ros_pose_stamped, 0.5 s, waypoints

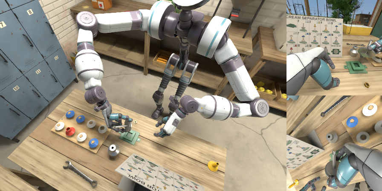R 723 13 131, -41 84 -35, 48 -12 -87, 46, tips 22 13 153, 22 103 155, 9 56 79. L 621 166 81, 22 -53 -82, -93 -37 0, 23, tips 21 -28 153, 22 -88 155, 9 -55 93. Base. Camera 975 289 899, -51 -34 -79, -57 82 2
right_pose: {position: {x: 0.7232, y: 0.0125, z: 0.1307}, orientation: {x: -0.748, y: -0.336, z: 0.019, w: 0.572}}
right_gripper: {position: 0.0456}
right_thumb: {thumb_x: 0.0215, thumb_y: 0.0134, thumb_z: 0.1534}
right_index: {index_x: 0.0219, index_y: 0.1032, index_z: 0.1548}
right_middle: {middle_x: 0.0088, middle_y: 0.0558, middle_z: 0.0788}
left_pose: {position: {x: 0.6210, y: 0.1664, z: 0.0813}, orientation: {x: 0.791, y: -0.534, z: 0.249, w: 0.166}}
left_gripper: {position: 0.0229}
left_thumb: {thumb_x: 0.0212, thumb_y: -0.0278, thumb_z: 0.1532}
left_index: {index_x: 0.0221, index_y: -0.0877, index_z: 0.1550}
left_middle: {middle_x: 0.0089, middle_y: -0.0545, middle_z: 0.0928}
base: {forward: 0.0000, left: 0.0000, turn_left: 0.000}

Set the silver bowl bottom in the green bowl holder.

right_pose: {position: {x: 0.7264, y: 0.0291, z: 0.1315}, orientation: {x: -0.731, y: -0.323, z: 0.034, w: 0.600}}
right_gripper: {position: 0.0308}
right_thumb: {thumb_x: 0.0235, thumb_y: 0.0357, thumb_z: 0.1513}
right_index: {index_x: 0.0241, index_y: 0.0809, index_z: 0.1526}
right_middle: {middle_x: 0.0088, middle_y: 0.0559, middle_z: 0.0789}
left_pose: {position: {x: 0.6204, y: 0.1662, z: 0.0816}, orientation: {x: 0.790, y: -0.535, z: 0.249, w: 0.167}}
left_thumb: {thumb_x: 0.0215, thumb_y: -0.0284, thumb_z: 0.1532}
left_index: {index_x: 0.0217, index_y: -0.0880, index_z: 0.1549}
left_middle: {middle_x: 0.0083, middle_y: -0.0545, middle_z: 0.0929}
